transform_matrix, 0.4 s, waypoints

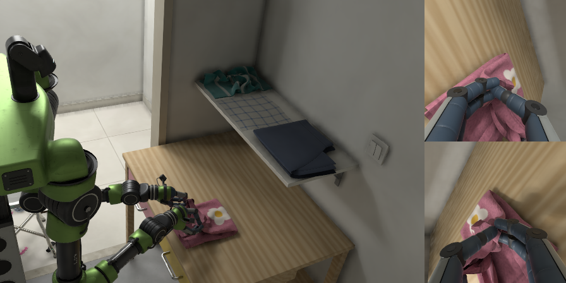R 573 -50 834, 79 0 -61, -47 -64 -61, 0, tips 0 -5 141, 12 7 145, -12 7 144. L 574 88 833, 80 0 -61, 52 -50 69, 0, tips 0 2 142, 12 -2 144, -12 -6 145. Base. Camera -65 -1109 2104, 43 70 -58, 88 -46 10
right matrix: 0.388 -0.472 0.792 0.573 -0.771 -0.637 -0.002 -0.050 0.506 -0.609 -0.611 0.834; gripper: 0.000; thumb: 0.000 -0.005 0.141; index: 0.012 0.007 0.145; middle: -0.012 0.007 0.144
left matrix: 0.305 0.523 0.796 0.574 0.865 -0.501 -0.003 0.088 0.397 0.689 -0.606 0.833; gripper: 0.000; thumb: 0.000 0.002 0.142; index: 0.012 -0.002 0.144; middle: -0.012 -0.006 0.145
base: 0.000 0.000 0.000

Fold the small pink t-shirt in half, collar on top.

right matrix: 0.347 -0.400 0.848 0.561 -0.750 -0.661 -0.004 -0.051 0.562 -0.635 -0.530 0.815; thumb: 0.000 0.009 0.133; index: 0.012 -0.006 0.139; middle: -0.012 -0.006 0.138
left matrix: 0.279 0.448 0.850 0.563 0.852 -0.523 -0.003 0.088 0.443 0.725 -0.528 0.815; thumb: 0.000 -0.012 0.133; index: 0.012 0.009 0.138; middle: -0.012 0.007 0.138
